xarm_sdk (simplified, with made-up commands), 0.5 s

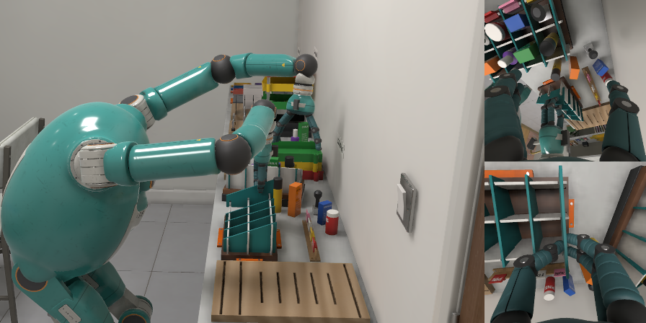R 487 33 101, -1 10 -100, -2 100 10, 0, tips 0 -8 144, 12 7 146, -12 7 146. L 599 166 202, -8 -16 -98, 86 -51 1, 126, tips 0 75 145, 12 -74 147, -12 -74 146. Base. Camera 437 -1618 754, 0 94 -33, 100 1 2
right.set_servo_cartesian([487.1, 33.4, 101.4, 174.5, -0.3, -178.7])
right.set_gripper_position(0)
right.move_thumb(0.0, -8.2, 144.5)
right.move_index(11.5, 7.1, 146.0)
right.move_middle(-11.5, 6.6, 146.0)
left.set_servo_cartesian([598.7, 166.4, 202.1, 179.6, 10.2, 59.6])
left.set_gripper_position(850)
left.move_thumb(0.0, 75.4, 145.5)
left.move_index(11.5, -73.5, 146.5)
left.move_middle(-11.5, -74.2, 146.5)
base.move(0.0, 0.0, 0.0)

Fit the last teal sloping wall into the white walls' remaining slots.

right.set_servo_cartesian([487.0, 33.6, 74.2, 174.5, -0.4, -178.7])
right.move_thumb(0.0, 13.6, 132.5)
right.move_index(11.5, -10.8, 137.1)
right.move_middle(-11.5, -10.5, 137.0)
left.set_servo_cartesian([598.8, 166.3, 202.1, 179.7, 10.2, 59.6])
left.move_thumb(0.0, 75.4, 145.1)
left.move_index(11.5, -73.9, 146.4)
left.move_middle(-11.5, -74.1, 146.5)
base.move(-0.1, 0.0, 0.0)
